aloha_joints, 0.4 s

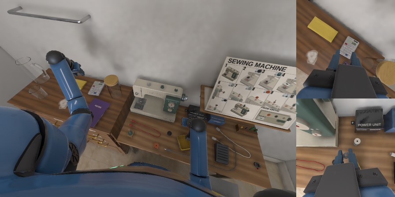R joints -6 -8 119 0 -80 1, 484 -171 154, 51 5 -86, 10 -100 0, 20. L joints 40 40 90 9 -100 -14, 587 598 357, 46 19 -87, 37 -93 0, 36. Torso joints 689. Base. Camera 101 15 886, 57 12 -81, 20 -98 0
[0.700, 0.691, 1.569, 0.158, -1.754, -0.249, 0.39, -0.112, -0.148, 2.080, -0.005, -1.398, 0.012, 0.21, 0.689, 0.000, 0.000, 0.000]

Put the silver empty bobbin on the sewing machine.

[0.700, 0.691, 1.569, 0.158, -1.754, -0.249, 0.39, -0.198, -0.010, 2.134, -0.028, -1.590, 0.048, 0.19, 0.689, 0.000, 0.000, 0.000]
